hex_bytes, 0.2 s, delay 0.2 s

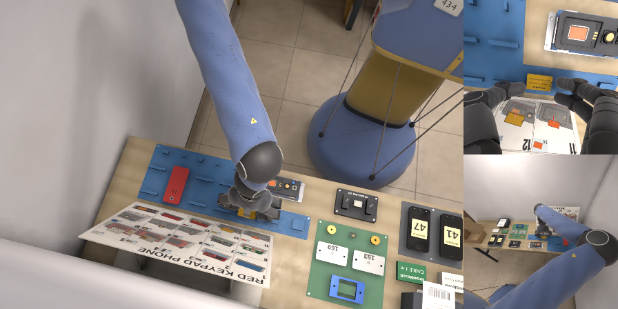R 23 975 235, 0 100 -1, 98 0 -18, 50, tips 0 -37 160, 15 35 161, -15 35 161. Base. Camera 1012, -2 92 38, 100 3 0

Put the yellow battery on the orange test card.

8007FC8057FB80080AAB8800800800800800800800800800800800800
